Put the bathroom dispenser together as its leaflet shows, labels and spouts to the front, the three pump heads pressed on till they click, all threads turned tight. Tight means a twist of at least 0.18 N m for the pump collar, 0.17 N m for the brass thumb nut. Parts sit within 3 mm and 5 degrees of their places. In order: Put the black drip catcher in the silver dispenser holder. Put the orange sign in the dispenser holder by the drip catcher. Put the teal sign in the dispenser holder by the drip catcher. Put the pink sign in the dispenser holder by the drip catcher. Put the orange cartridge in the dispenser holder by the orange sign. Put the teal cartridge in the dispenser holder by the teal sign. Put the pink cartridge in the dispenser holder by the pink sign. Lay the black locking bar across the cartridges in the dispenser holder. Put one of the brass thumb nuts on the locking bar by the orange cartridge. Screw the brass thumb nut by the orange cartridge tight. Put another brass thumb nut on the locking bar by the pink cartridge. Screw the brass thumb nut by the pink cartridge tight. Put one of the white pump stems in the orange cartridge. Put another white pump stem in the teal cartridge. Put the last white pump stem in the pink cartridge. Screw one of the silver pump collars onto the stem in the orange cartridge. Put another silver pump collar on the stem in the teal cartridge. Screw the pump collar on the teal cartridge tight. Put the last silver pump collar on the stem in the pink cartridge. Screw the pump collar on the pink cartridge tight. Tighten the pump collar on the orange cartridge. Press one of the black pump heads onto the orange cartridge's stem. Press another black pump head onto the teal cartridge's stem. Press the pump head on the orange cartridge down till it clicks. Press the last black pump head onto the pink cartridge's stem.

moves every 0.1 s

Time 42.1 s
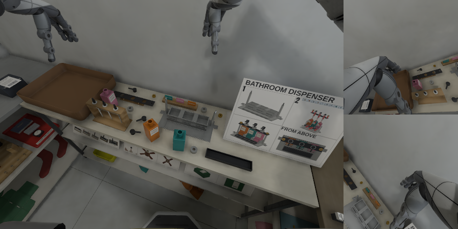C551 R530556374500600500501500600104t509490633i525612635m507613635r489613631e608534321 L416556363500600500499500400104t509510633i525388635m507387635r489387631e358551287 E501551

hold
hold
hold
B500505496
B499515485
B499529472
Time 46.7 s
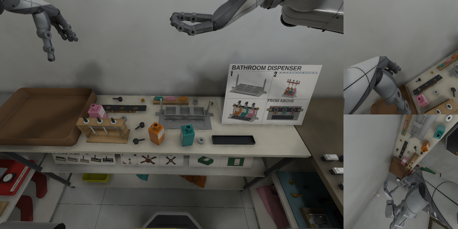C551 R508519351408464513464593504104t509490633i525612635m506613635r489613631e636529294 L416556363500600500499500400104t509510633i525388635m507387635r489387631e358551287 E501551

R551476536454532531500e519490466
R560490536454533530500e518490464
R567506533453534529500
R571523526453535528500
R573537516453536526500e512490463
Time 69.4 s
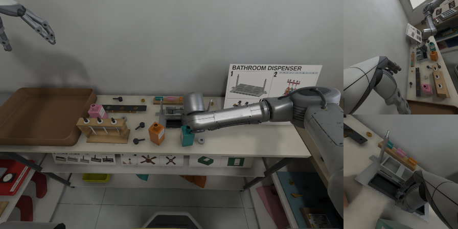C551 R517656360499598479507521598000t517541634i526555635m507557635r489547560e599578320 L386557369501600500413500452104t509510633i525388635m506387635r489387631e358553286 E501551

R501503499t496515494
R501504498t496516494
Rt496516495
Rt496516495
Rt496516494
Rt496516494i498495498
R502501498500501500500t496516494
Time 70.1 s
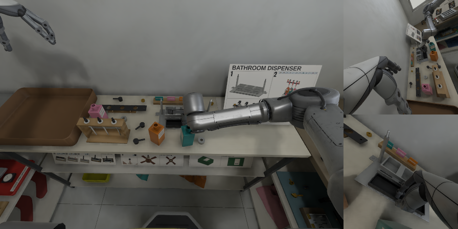C551 R517656361499598480507521598000t517540634i525554634m506556634r489547560e599579321 L386557369501600500413500452104t509510633i525388635m506387635r489387631e358553287 E501551

R502498498t496516494
R502496498500500500500t496516494
Rt495515494
Rt495515494i499493497
Rt495515494
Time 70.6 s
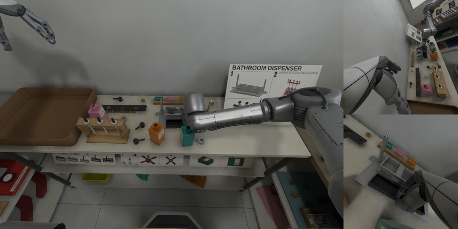C551 R517655360499598480507521598000t517541634i525555635m506557635r489547560e600578320 L386557369501600500413500452104t509510633i525388635m506387635r489387631e358552286 E501551

Rt495515494i498493497
R500500497t495515494
R500502494t495515494
R500501493500501500500t495515494
R500497494t495515494
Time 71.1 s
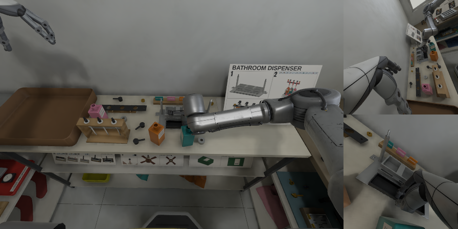C551 R517656358499598480508521598000t517541633i525555635m506557635r489547560e600579320 L386557369501600500413500452104t509510633i525388635m506387635r489387631e358553286 E501551

R501496497t495515494
R501499500t495515495
R501501502t494514495
R501501504t494514495
R501501504t494515494
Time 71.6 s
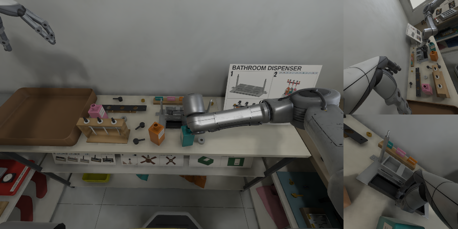C551 R517656359499598479508521598000t517541634i525555635m506557635r489547560e600579320 L386557369501600500413500452104t509510633i525388635m506387635r489387631e358553286 E501551

R501502501t494515494
R501503499t494515494
R501503498t494515494
R501504498t494515494
Rt494515494m500497499e499499501
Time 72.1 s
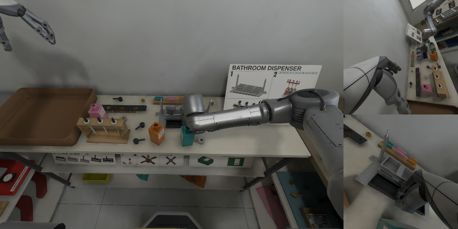C551 R517656360498598480508520598000t517540633i525554634m506556634r489547560e599580320 L386557369501600500413500452104t509510633i525388635m506387635r489387631e358553286 E501551

Rt494516494
Rt494516494
Rt494516494
R501502498t494516494
R501498498t494516494
R501496498t494516494
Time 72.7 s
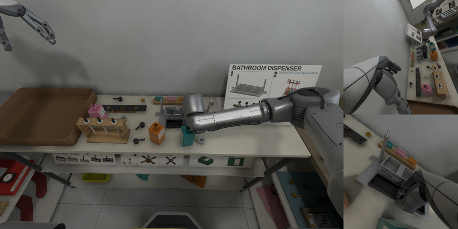C551 R517656360499598480508520598000t517541633i525555634m506556635r489547560e599578320 L386557369501600500413500452104t509510633i525388635m506387635r489387631e358553286 E501551

Rt494515495
Rt494515494
Rt494515494
Rt494515494
R501500498t494515494
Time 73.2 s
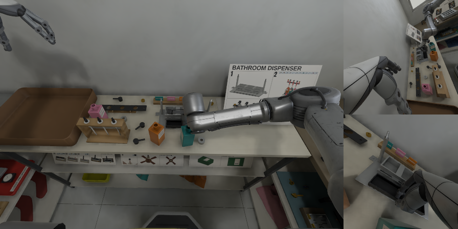C551 R517655360499598480508521598000t517541633i525555635m506557635r489547560e599578320 L386557369501600500413500452104t509510633i525388635m506387635r489387631e358552286 E501551

R502502496t494515494
R503501495t494515494m500496498
R502496495t494515494
Rt494515494
R501499500t494514495
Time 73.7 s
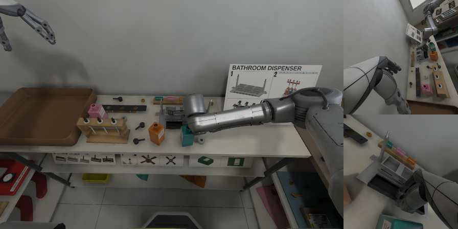C551 R517655358499598480508520598000t517541633i525555635m507557635r489547560e600578320 L386557369501600500413500452104t509510633i525388635m506387635r489387631e358553286 E501551

R501502502t494514495
R501501504t494514495
R502501504t494515495
R502502502t494515495
R501503499t494515494
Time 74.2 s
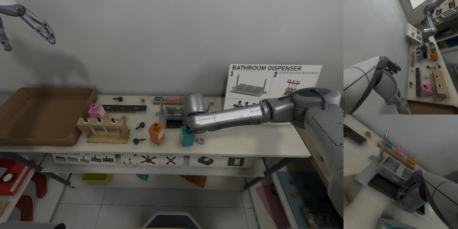C551 R517656360499598479508521598000t517541634i525555634m507557635r489547560e600579320 L386557369501600500413500452104t509510633i525388635m506387635r489387631e358553286 E501551

R501504499t494515494
R502504498t494515494
Rt494516494m500497499
Rt494516494
Rt494516494i499495498
Rt494516494
R501502498t494516494
R501498498t494516494
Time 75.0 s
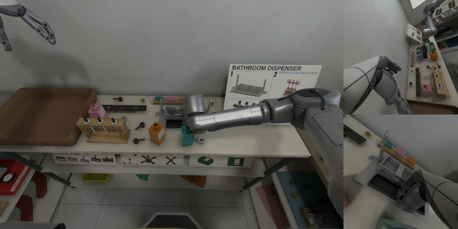C551 R517656360498598480508520598000t517541633i525554634m507556635r489547560e600579320 L386557369501600500413500452104t509510633i525388635m506387635r489387631e358553287 E501551

R501496498t494515494
Rt494515495
Rt494515494i498494497
Rt494515494
Rt494515494i498493497
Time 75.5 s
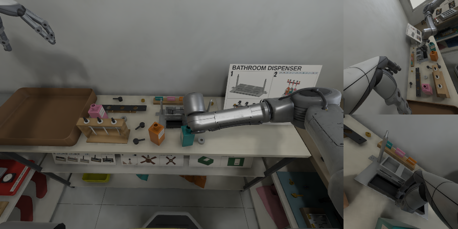C551 R517655360499598480508521598000t517541633i525555634m507557635r489547560e600578320 L386557369501600500413500452104t509510633i525388635m506387635r489387631e358552286 E501551

R500500498t494514495
R499502496500501501500t494514495
R499501495499502501500t494514495
R500496496t494514494
Rt494515494
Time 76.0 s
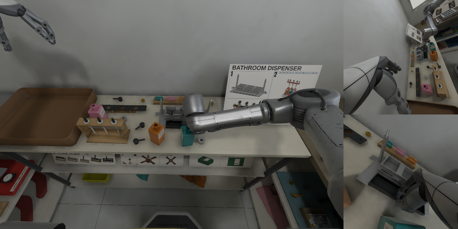C551 R516656358498598479510521597000t517541633i525555634m507557635r489547560e600579320 L386557369501600500413500452104t509510633i525388635m506387635r489387631e358553286 E501551

R501499500t494514494
R501502502t494514495
R501501504t494514495
R501501503t494514495
R500502501t494514495
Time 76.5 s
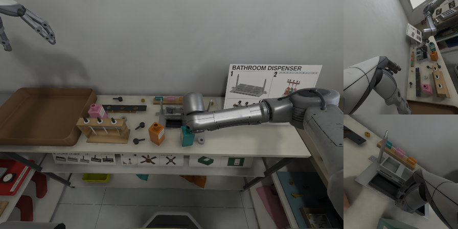C551 R516656360498598479510522597000t517541633i525555635m507557635r489547560e599579320 L386557369501600500413500452104t509510633i525388635m506387635r489387631e358553286 E501551

R501503499t494515495
R501503498t494515495e498500501
R501504498t494515494i499494498e498500501
Rt494515494
R501504498500500500500t494516494
Rt494516494
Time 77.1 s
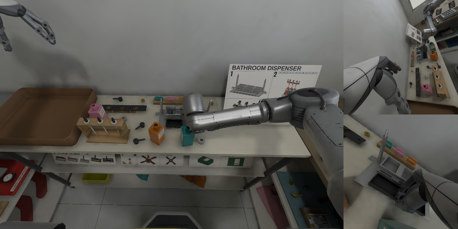C551 R516656360497598479510521597000t517540634i525554634m507556634r489547560e599579321 L386557369501600500413500452104t509510633i525388635m506387635r489387631e358553287 E501551

Rt494516494
R500502498t494516494
R500498498t494516494
R500497498t494516494i499495498
Rt494516495
R501497498t494515495
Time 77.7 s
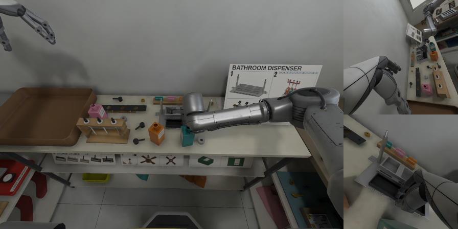C551 R516656360498598479510521597000t517541634i525555635m507557635r489547560e599579320 L386557369501600500413500452104t509510633i525388635m506387635r489387631e358552286 E501551

Rt494515494
R501499499t494515494
R501501499500499500500t494515494i498493497m499495498
R502503497500498500500t494515494
R503501496500498500500t494515494
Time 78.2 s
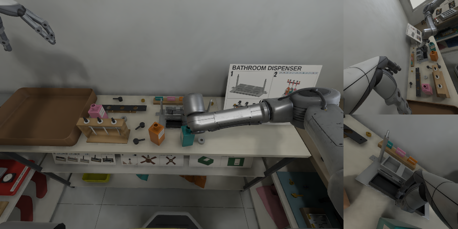C551 R517656359498598479508521597000t517541634i525555635m506556635r489547560e600579320 L386557369501600500413500452104t509510633i525388635m506387635r489387631e358553286 E501551

R502496496t494515494
R501496498500499500500t494515494i499493497
R501499500t494515494m500495498
R501501502t494515495
R501501504t494515495
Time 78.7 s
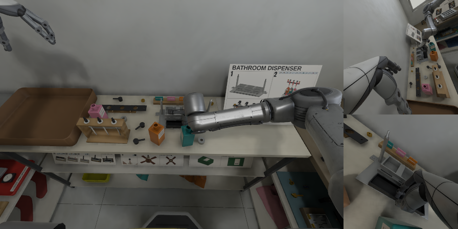C551 R517656359498598479507521598000t517541634i526555635m507556635r489547560e600578320 L386557369501600500413500452104t509510633i525388635m506387635r489387631e358553286 E501551

R501501504t494515495m500496498
R501502501t494516494
R501503499t494516494
R501503498t494516494
R501504498t494516494i498494498
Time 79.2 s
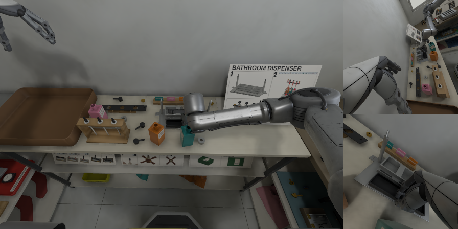C551 R517656361498598479507521598000t517541634i525555634m507556635r489547560e600579320 L386557369501600500413500452104t509510633i525388635m506387635r489387631e358553286 E501551

Rt494516494
Rt494516494
Rt494516494
R502504498t494516494
R502502498t494516494
R502498498t494516494m499497499
R502497498t494516494
Rt494516494
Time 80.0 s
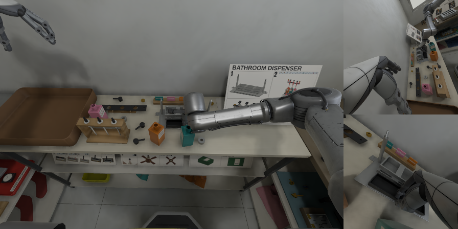C551 R517656360498598479507521598000t517541634i525555635m507557635r489547560e600578320 L386557369501600500413500452104t509510633i525388635m506387635r489387631e358553286 E501551

R501498499t494516494m500496498
Rt494516494m500495498
Rt494516494
R500500497t494516494
R499502493500502500500t494516494m499496498
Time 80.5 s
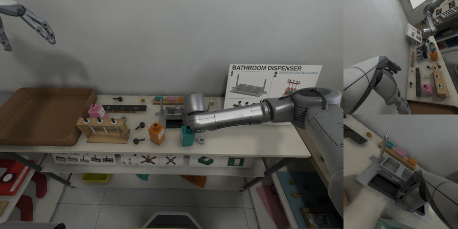C551 R517656360498598479507521597000t517541634i525555635m507556635r489547560e600578320 L386557369501600500413500452104t509510633i525388635m506387635r489387631e358553286 E501551

R498501492t494516494
R499496494t494516494e499497502
R500495497t494516494
R501499500t494515494
R501501502t494515494i499493497m500495498
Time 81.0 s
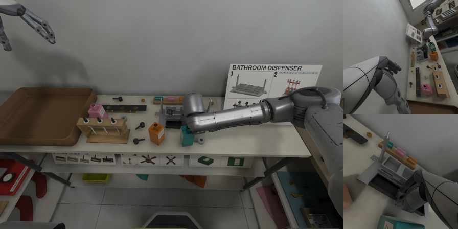C551 R516655358498598479509521597000t517541634i525555635m507556635r489547560e600578320 L386557369501600500413500452104t509510633i525388635m506387635r489387631e358552286 E501551

R501501504t494515494
R501501504t494515494
R500502501t494516494i498495498m500496498
R500503499t494516494
R500504498t494516494
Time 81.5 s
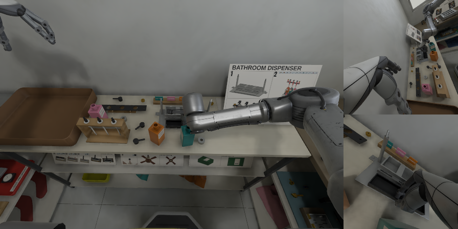C551 R516656360498598479509521597000t517540634i525554635m507556635r489547560e599579320 L386557369501600500413500452104t509510633i525388635m506387635r489387631e358552286 E501551

Rt494516494i499494498
Rt494516494m499497499
R500504498t494516494i499495498
Rt494517494
Rt494517494
R500502498t494517494
R500498498t494517494
R500496498t494517494
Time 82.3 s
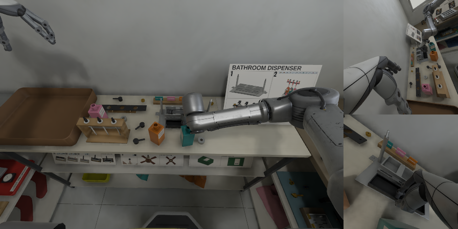C551 R516656360498598479509521597000t517541634i526555635m507556635r489547560e599579320 L386557369501600500413500452104t509510633i525388635m506387635r489387631e358552286 E501551

Rt494516494m500496498
Rt494516494
Rt494516494
Rt494516494
R500500498500501501500t494516494
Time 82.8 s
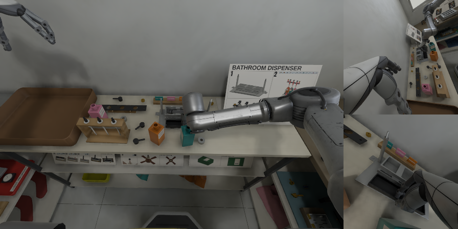C551 R516655359498598479509521597000t517541634i526555635m507556635r489547560e599578320 L386557369501600500413500452104t509510633i525388635m506387635r489387631e358552286 E501551

R500502497t494516494
R500500497500501501500t494516494
R499496496t494516494
R499496497t494516494
R500499500t494515494
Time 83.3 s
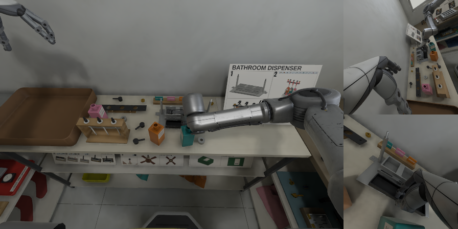C551 R516655358497598479510521597000t517541634i526555635m507556635r489547560e599579320 L386557369501600500413500452104t509510633i525388635m506387635r489387631e358552286 E501551

R500501502t494515494i498493497
R500501504t494515494
R500501503t494515494
R500502501t494516494
R499503500t494516494i498495498
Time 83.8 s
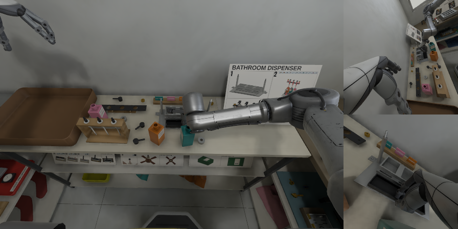C551 R516656360497598479510521597000t517540634i526554635m507556635r489547560e599579320 L386557369501600500413500452104t509510633i525388635m506387635r489387631e358552286 E501551

R499503499t494516494
R500504498t494517494
Rt494517494i499495498
Rt494517494
Rt494517494
Rt494517494
R500501498t494517494
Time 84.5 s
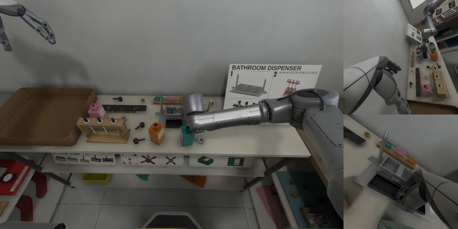C551 R516656361497598479510521597000t517540634i525554634m507556634r489547560e599580320 L386557369501600500413500452104t509510633i525388635m506387635r489387631e358553287 E501551

R500498498t494517494e498496502
R499496498t494517494
Rt494516494
Rt494516494
Rt494516494
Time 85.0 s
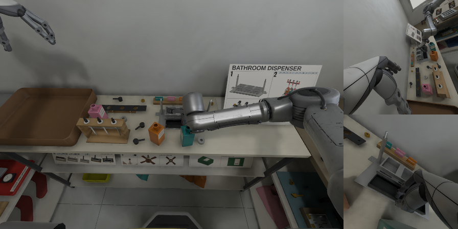C551 R516656360497598479510521597000t517541634i525555635m507556635r489547560e599578320 L386557369501600500413500452104t509510633i525388635m506387635r489387631e358553286 E501551

Rt494516494
R500499500t494516494
R500500501t494516494
R500500501t494516494
R500500501t494516494
R500500501t494516494
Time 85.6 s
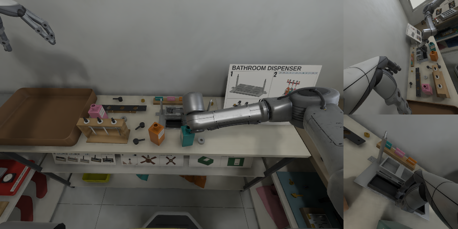C551 R516656361497598479510521597000t517541634i525555635m507556635r489547560e599578320 L386557369501600500413500452104t509510633i525388635m506387635r489387631e358553286 E501551

R499502501t494516494
R499502500t494516494
R500502499t494516494
R500502499t494517494
Rt494517494
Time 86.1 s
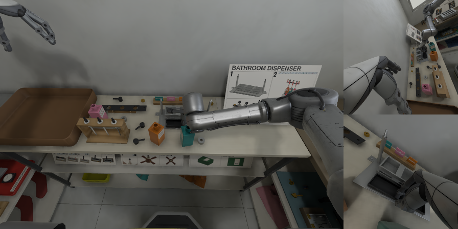C551 R516657361497598479510521597000t517540634i525554635m507556635r489547560e599579320 L386557369501600500413500452104t509510633i525388635m506387635r489387631e358553286 E501551

Rt494517494
Rt494517494
Rt494517494
R501499499t494517494
Rt494517494
Rt494517494
Rt494517494
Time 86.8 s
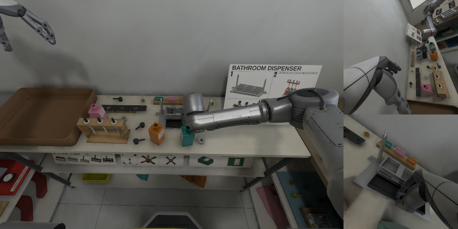C551 R516657361497598479510521597000t517540634i525554635m507556635r489547560e599579320 L386557369501600500413500452104t509510633i525388635m506387635r489387631e358553286 E501551

R501499499t494517494
Rt494517494
Rt494517494
Rt494517494
R501499499t494517494
Rt494517494
Rt494516494
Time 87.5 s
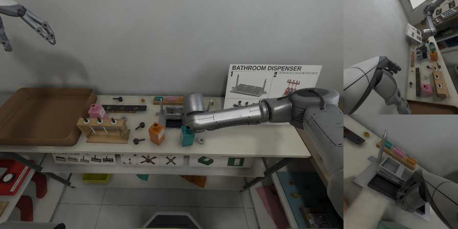C551 R517657361497598479510521597000t517541634i525555635m507556635r489547560e599579320 L386557369501600500413500452104t509510633i525388635m506387635r489387631e358553286 E501551

Rt494516494
Rt495513495i499496498m500497499
Rt498505498i500498499m500499499
Rt500499500i500501500m500501500
hold
Ri500501500m500501500
Rt500499500i500501500m500501500
Rt500498500i500503500m500503500
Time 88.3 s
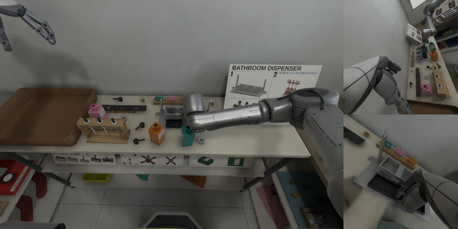C551 R517657361497598479510521597003t516538634i526556635m507558635r489547560e599579320 L386557369501600500413500452104t509510633i525388635m506387635r489387631e358553286 E501551

Rt499495499i500508500m500507500r500499503
Rt499496500r500498506
Rt500498500i500506501r500497507
Rt500501500m500505501r500498506
Rt500502500i500503501m499505502r500499505
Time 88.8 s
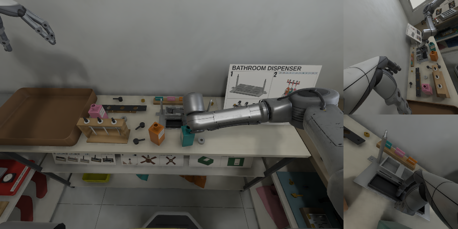C551 R517657361497598479510521597012t516535634i525564635m507562634r489543569e599579320 L386557369501600500413500452104t509510633i525388635m506387635r489387631e358553286 E501551

Rm499506502
Rm500507502
Rm500507502
R501499500t500499500i501503500m500509502
R501491503501500500500
R500481508i501504500m501509502
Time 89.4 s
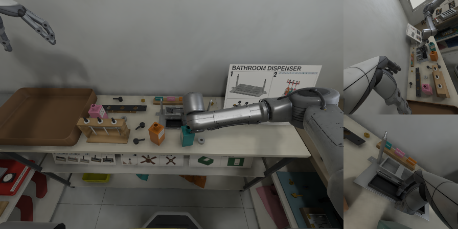C551 R516656361497598479510521597014t516535634i526566635m506565635r489543571e599578321 L386557369501600500413500452104t509510633i525388635m506387635r489387631e358553287 E501551

R499475520504499500500i500501500
R499474534508498499500i500499500m500497500
R500480544510497499500m500495499e490487509
R500487548510497499500e486491509
R501492549511497499500e485497507
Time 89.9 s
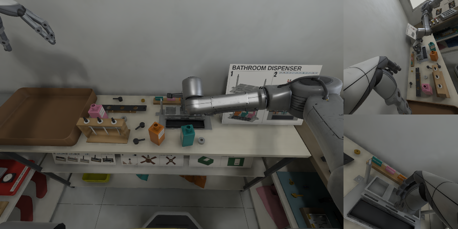C551 R516644381499600492507508599017t516535634i526567635m507568635r489543571e596571324 L386557369501600500413500452104t509510633i525388635m506387635r489387631e358553286 E501551

R500493549511497500500m500499500e486501505
R501496544510497500500e485504505
R501498537510498500500e486504504
R501501526508498500500e489506502
R500504516505499500500
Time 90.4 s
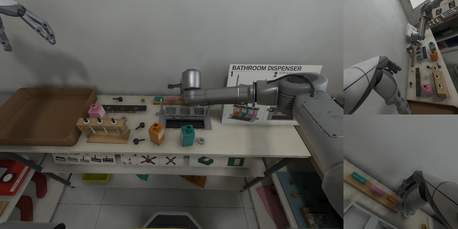C551 R516643403500600508502492600016t516535634i526567635m507567635r489543571e589572326 L386557369501600500413500452104t509510633i525388635m506387635r489387631e358553286 E501551

R500504507
R501501502502500500500
hold
hold
R501505499
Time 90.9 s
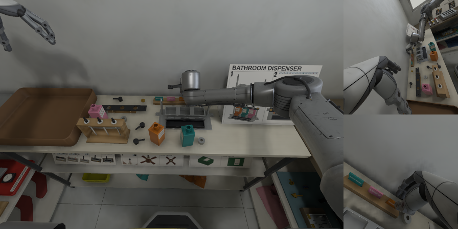C551 R516644406500599510501490599016t516535634i526567635m507567635r489543571e588574326 L386557369501600500413500452104t509510633i525388635m506387635r489387631e358553286 E501551

R501510499
R501512499
R500510498
R501508498
R501505499
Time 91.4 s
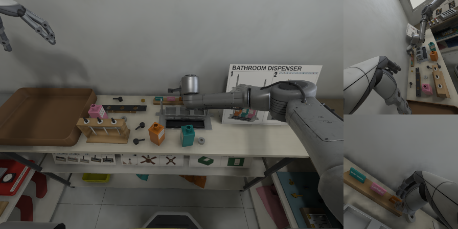C551 R515650405500599510501490599016t516535634i526567635m507567635r489543571e587577325 L386557369501600500413500452104t509510633i525388635m506387635r489387631e358553286 E501551

R501502499
hold
hold
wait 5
R502499498t500503500i499497500m500496500
Rt501504500i499495500m500495500
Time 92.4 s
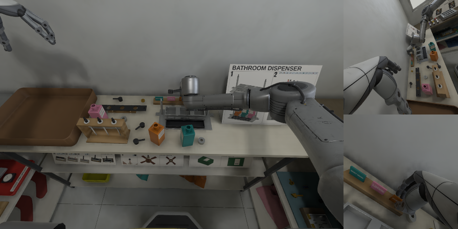C551 R516651405500599511501489599015t516535634i526566635m507566636r489543571e587578325 L386557369501600500413500452104t509510633i525388635m506387635r489387631e358553286 E501551

R501499499t501504500i500495500m500494500
Rt501504500i500495500m500494500
Rt501504500i500495500m500494500
Ri500495500m500495500
Rt500499500i500495500m500499499
